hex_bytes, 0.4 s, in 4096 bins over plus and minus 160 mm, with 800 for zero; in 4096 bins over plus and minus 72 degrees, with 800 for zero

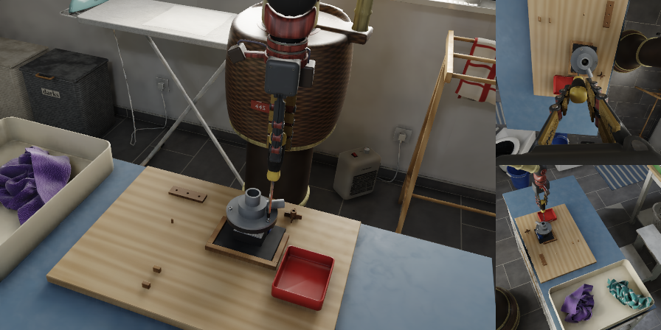R 74 470 711, 0 100 1, 19 -1 98, 31. Camera 759, 2 59 81, 100 -4 0

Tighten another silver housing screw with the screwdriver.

8048198007FB80450FFFF
